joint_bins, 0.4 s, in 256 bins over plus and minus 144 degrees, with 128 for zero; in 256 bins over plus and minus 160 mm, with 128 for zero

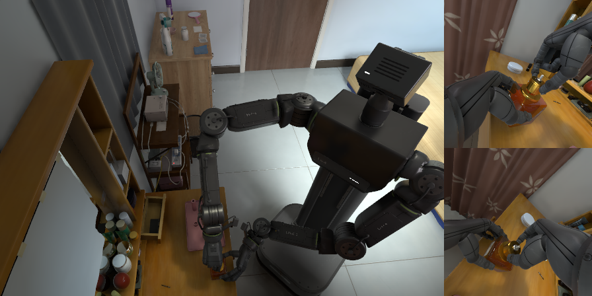R joints 92 39 -123 90 84 -22 10, 564 -140 846, 0 -3 -100, 69 73 -2, 12, tips 14 22 104, 12 56 105, 5 37 56, -8 34 51, -18 33 46. L joints 29 -7 -70 63 -49 -64 166, 549 -132 795, 72 -57 -40, -62 -78 -1, 52, tips 13 -10 105, 18 -75 107, 4 -74 106, -10 -75 102, -23 -72 92. Torso joints 729. Base. Camera 771 92 1805, -47 -46 -75, -70 72 0

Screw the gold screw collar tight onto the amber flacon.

122 127 137 134 101 102 174 0 127 129 128 128 128 128 128 128 127 128 128 127 128 128 127 128 128 128 129 128 128 128 117 128 128 128 128 128 128 128 128 128 128 128 128 128 128 128 126 128 128 128
